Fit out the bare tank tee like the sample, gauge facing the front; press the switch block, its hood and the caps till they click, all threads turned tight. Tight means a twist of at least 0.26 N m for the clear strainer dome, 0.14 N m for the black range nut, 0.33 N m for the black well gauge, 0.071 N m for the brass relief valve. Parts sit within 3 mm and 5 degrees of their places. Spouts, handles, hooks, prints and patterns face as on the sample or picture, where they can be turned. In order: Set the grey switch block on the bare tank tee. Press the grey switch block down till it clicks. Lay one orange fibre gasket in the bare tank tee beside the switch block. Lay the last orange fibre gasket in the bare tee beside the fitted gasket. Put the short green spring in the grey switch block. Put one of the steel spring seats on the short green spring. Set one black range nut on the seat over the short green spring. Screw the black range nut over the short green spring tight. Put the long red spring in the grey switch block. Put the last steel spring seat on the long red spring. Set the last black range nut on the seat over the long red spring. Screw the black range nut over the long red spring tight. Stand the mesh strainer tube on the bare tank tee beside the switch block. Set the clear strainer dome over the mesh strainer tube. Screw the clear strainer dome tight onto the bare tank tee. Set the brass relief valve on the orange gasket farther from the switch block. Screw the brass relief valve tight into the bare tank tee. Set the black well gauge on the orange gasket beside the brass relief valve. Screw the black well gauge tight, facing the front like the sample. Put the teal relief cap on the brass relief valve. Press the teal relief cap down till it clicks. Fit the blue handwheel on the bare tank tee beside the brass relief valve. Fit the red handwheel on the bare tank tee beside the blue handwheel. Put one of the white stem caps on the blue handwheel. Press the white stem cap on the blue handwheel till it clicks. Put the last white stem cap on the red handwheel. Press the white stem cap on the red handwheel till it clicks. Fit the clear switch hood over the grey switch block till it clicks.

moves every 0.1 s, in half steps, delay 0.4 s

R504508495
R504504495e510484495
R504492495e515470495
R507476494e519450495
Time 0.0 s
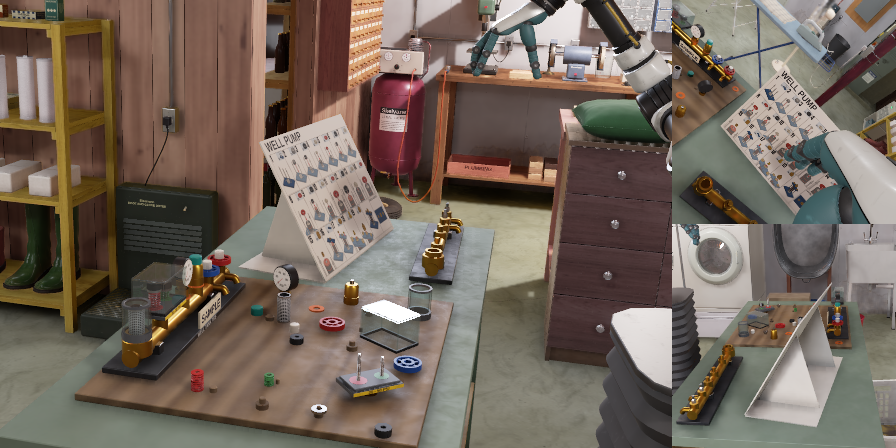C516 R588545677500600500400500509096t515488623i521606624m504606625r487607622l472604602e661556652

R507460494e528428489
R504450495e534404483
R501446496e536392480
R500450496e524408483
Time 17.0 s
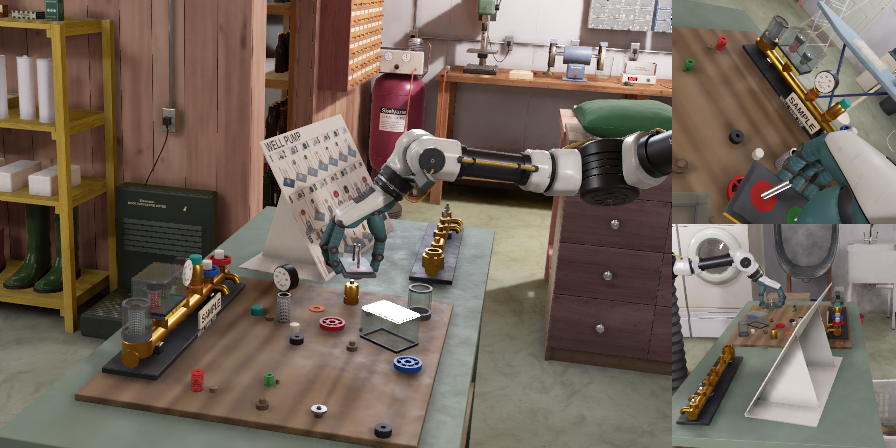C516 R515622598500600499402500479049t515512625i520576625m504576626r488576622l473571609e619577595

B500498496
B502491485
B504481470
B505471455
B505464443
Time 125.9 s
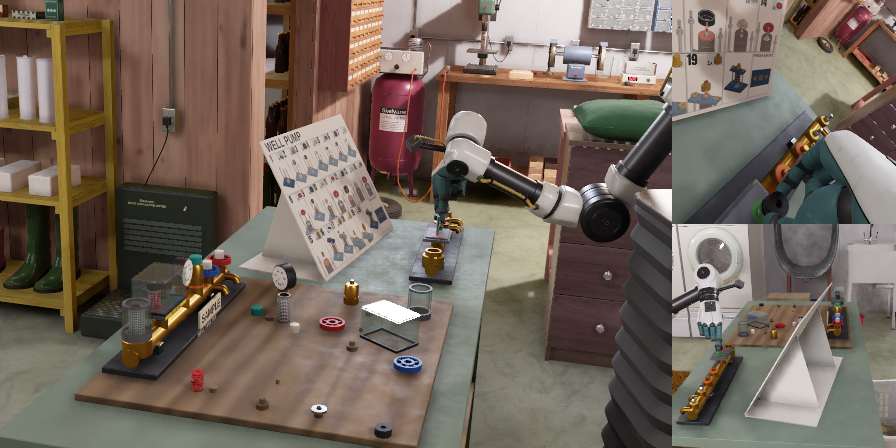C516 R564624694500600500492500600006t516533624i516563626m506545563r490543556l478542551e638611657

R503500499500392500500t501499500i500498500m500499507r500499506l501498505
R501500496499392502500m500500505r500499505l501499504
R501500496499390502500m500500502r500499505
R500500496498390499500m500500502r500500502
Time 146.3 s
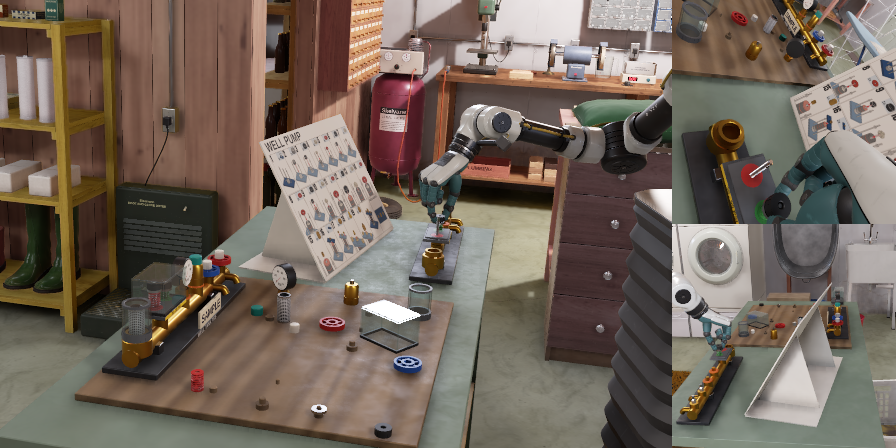C516 R563625695501600500410501457005t513532624i516561625m506544569r490540561l480539555e663588708

R501500498500614500500m500500497r499501498
R501500498501614498500
R501500498501612498500
R501500496503612499500m500501499r500502499l500501499
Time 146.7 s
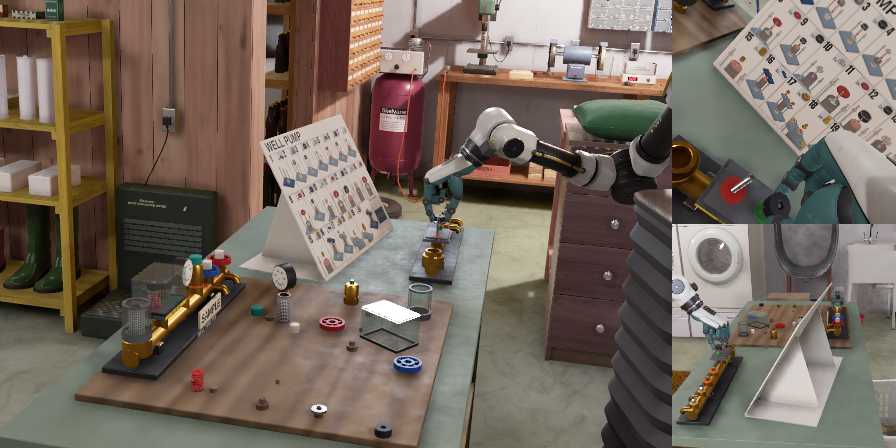C516 R563625695500600499403500524005t513532624i516561625m506544566r491541558l479539553e663604693

R500500496503604499500
R500500496503566499500
R501500498501526498500
hold
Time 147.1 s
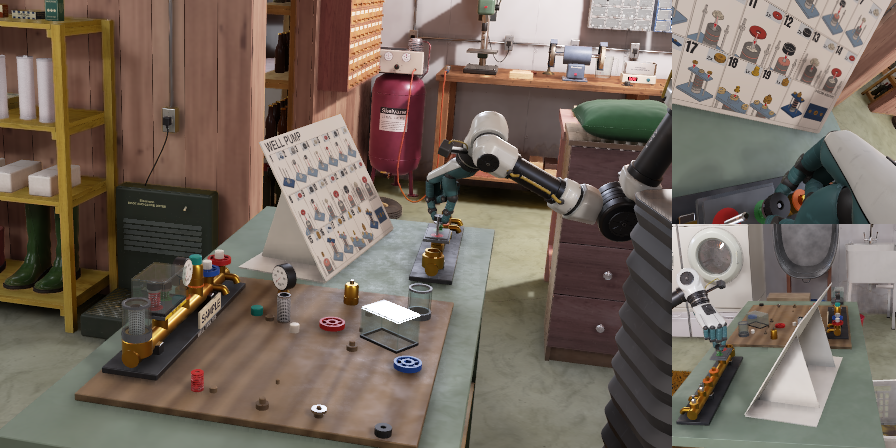C516 R563625695500600498440501580005t514532624i516561625m506544563r490541556l479540552e649613666

hold
Rt506528489i505472488
R499500497502498501500t501508498i501491498
R500500496502492501500t500499500i500501500
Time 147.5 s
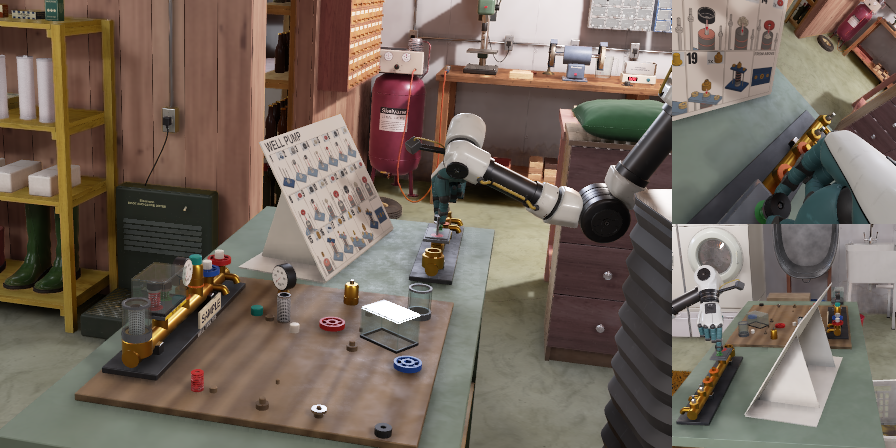C516 R563625695500600500493500600006t513532624i516561625m506545562r490543556l478541551e638611657

R501500496502480501500t499497500i500503500
R501500498500446500500t500495499i500505499m500500501
R500502500500414500500t501493500i500505499m500500502r500499502l501498502
R503502499500396500500t501496500m500499507r500498506l500498505
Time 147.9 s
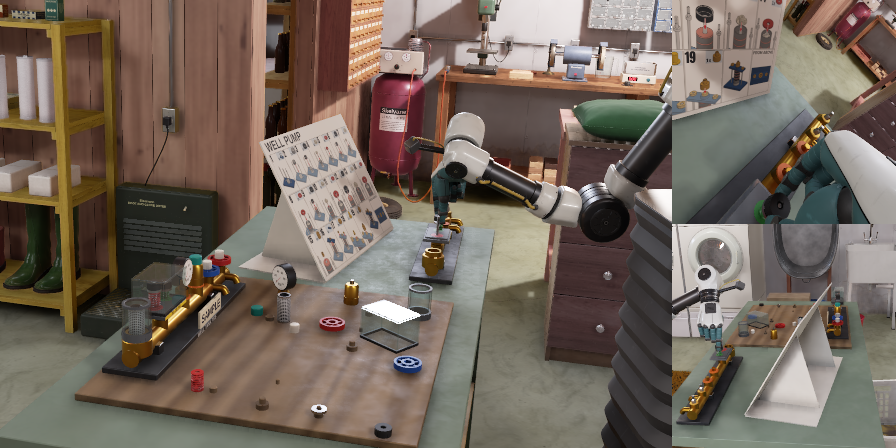C516 R563625695500600500493500600007t514532624i515562626m506545562r490543556l478541551e638611657

R504500500500392500500i500502500r500498505
R503500497500390500500m500500506r500497504
R501500496499390502500i500499500m500501504r500498503l500501503
R500502496497390501500m500500502r500499503l501501503
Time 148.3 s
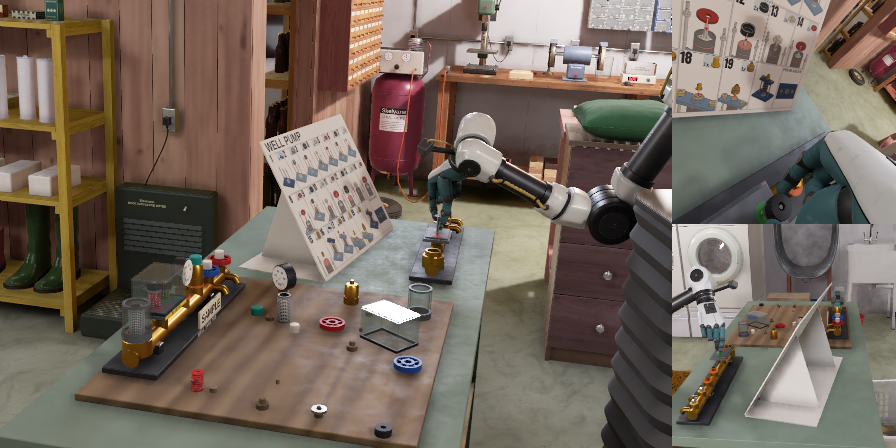C516 R563625695500600500460500592014t514527624i515567625m506545563r490543556l478541551e645613662

R500500494498392499500m500500502
R500500496498398499500m500500502r500500502
R499500497498402499500r500501501l500499501
R498500499497408501500m500500502r500501501
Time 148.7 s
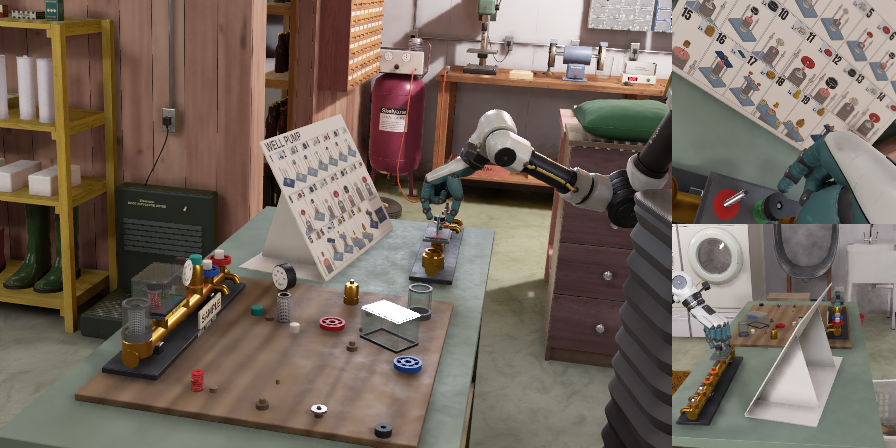C516 R563625695500600501408500539017t514525624i515569625m506544571r490539562l478539556e661608686

R498500499497410501500r500501501
R500500500497408501500
R499500497500402500500
R499502497500398500500
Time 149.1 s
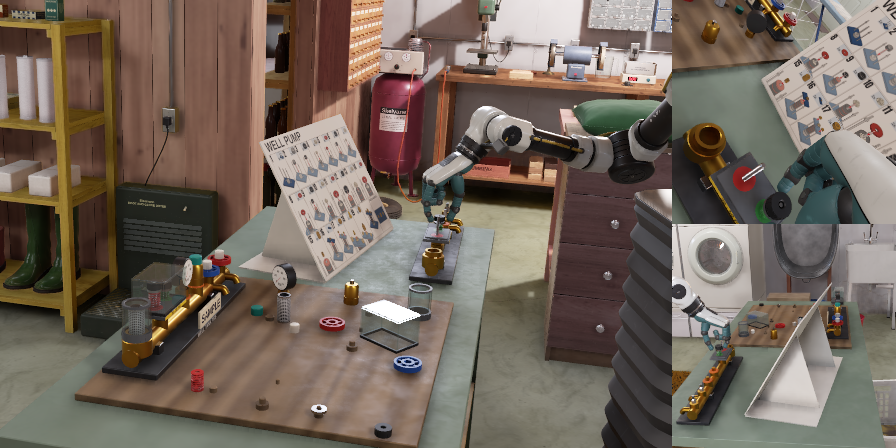C516 R564625694501600501403501477016t514525624i515568625m507544573r490539565l479540558e665591707

R499502497500394500500
R499500497500404500500
R501500496500440500500
R503500497501476498500
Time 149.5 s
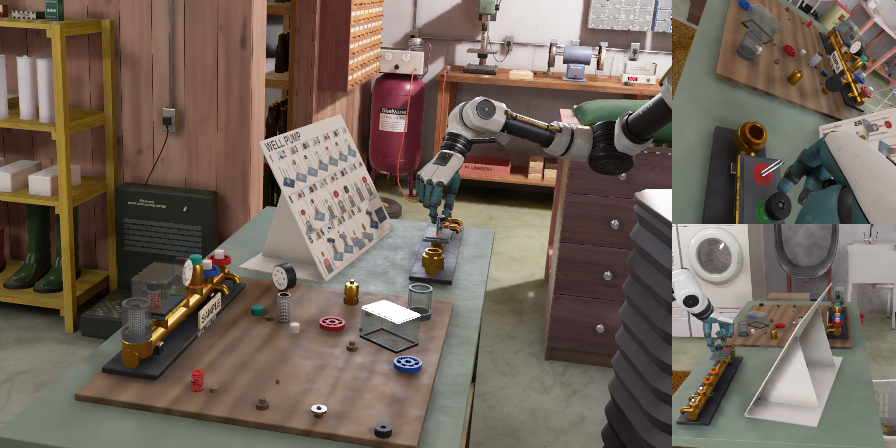C516 R564625695500600500443500418016t514525624i515568625m507544574r490540566l478539559e653588706

hold
hold
hold
hold
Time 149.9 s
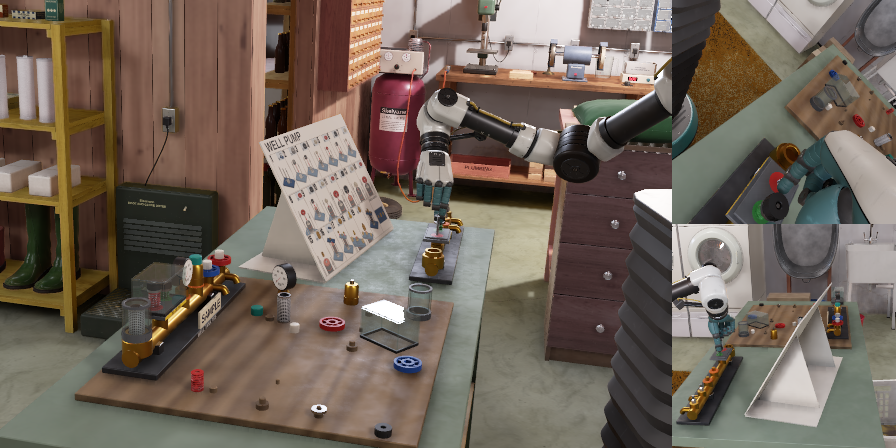C516 R563625694499600499498499400016t514525624i515568625m507544574r490540566l478539559e634589695

Rt501504500i500496500
hold
hold
R501500498500508500500t500503500i500496500
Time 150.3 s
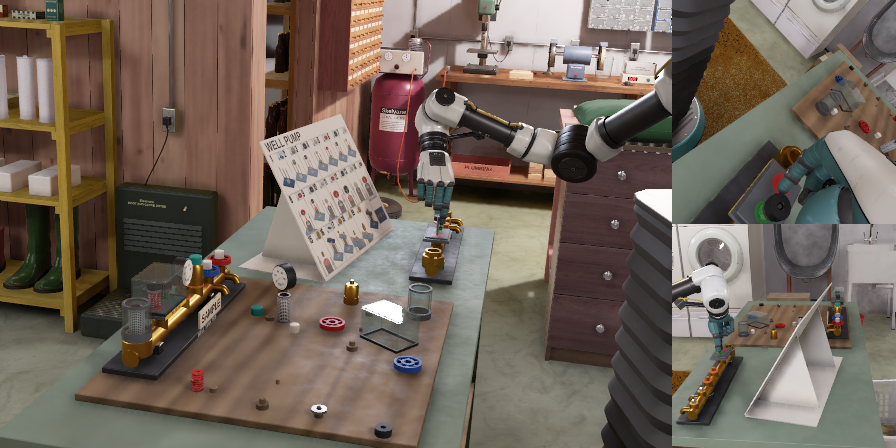C516 R563625694500600499502499400016t514525624i515568625m507544574r490540566l478539559e633589694

R501502498502544501500i500496500
R503502499502584501500t500503500i500496500
R504500500499604502500t501506499i501493498m500500499
R504500500497608501500t503521493i504478491m500500497r500500498l501500498
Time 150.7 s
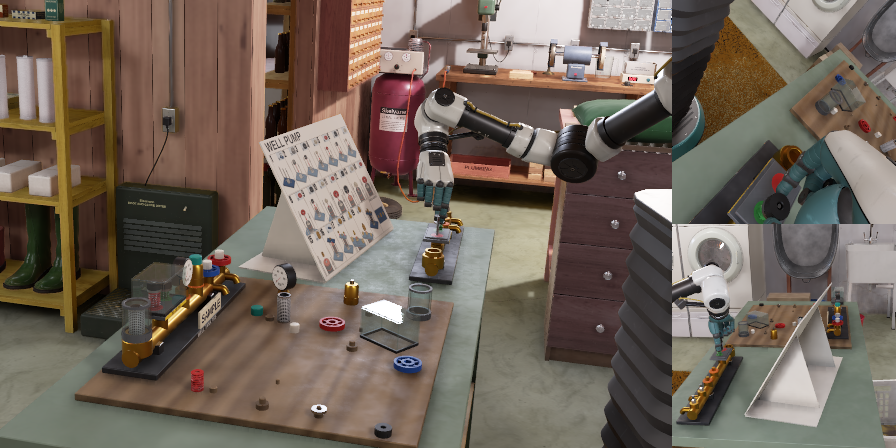C516 R563625694500600500502500400011t515528624i515565625m507544574r490540566l478539559e633589694

R501500496499600502500t505533485i507466482r500500497
R500500496499594502500t505534483i507463479m500500497l501501497
R500500496499594502500t506535483i507462479m500500497r500500497
R500500496499594502500i507463480m500500497r500500497l500500498
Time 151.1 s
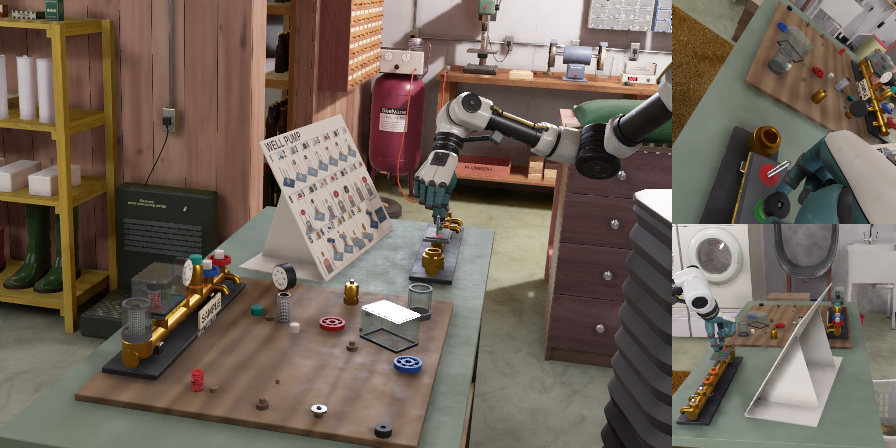C516 R563625695501600500448501415008t515531624i516563626m507544574r490540566l478539559e648589703

R500500496502594501500t507535483m500500497r500500497l500500498
R499500497502600501500m500500497r500500497l500500498
R498500499500608500500
R498500499500612500500t509535483m500500497r500501497l500501498
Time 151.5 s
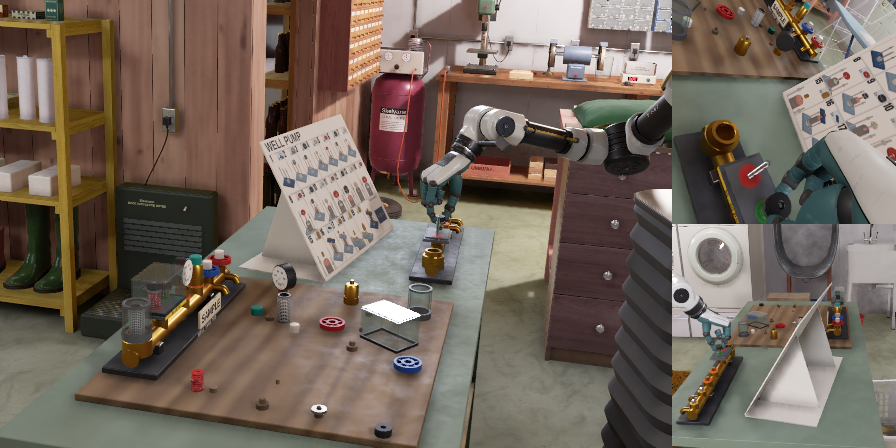C516 R563625695500600500407500464005t513533623i516562625m507544570r490540562l479540556e664588709

R500500500500614500500
R501500498503612499500t509536482i507464480m500500497l500501498
R501500498503610499500m500501498r499501499
R499500497501610498500
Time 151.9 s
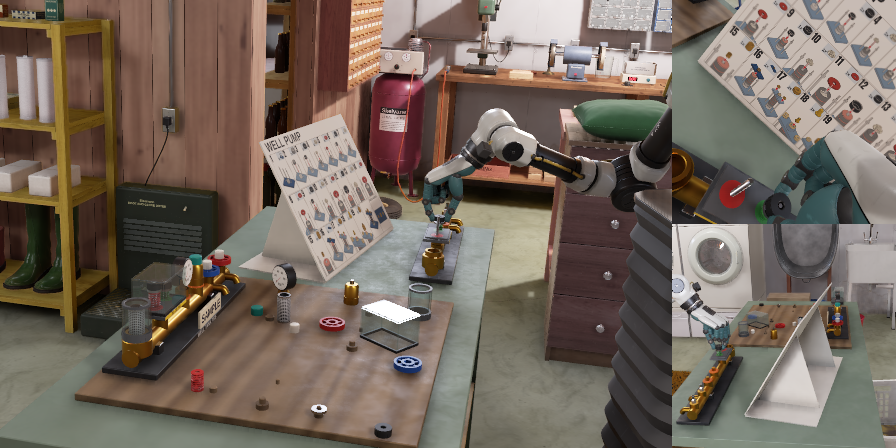C516 R563625694500600499406500534005t513532623i516561625m507544567r490540559l479540554e664604693

R499500497501602498500
R500500496501566498500i508465481r500502499l500501499
hold
R501500498
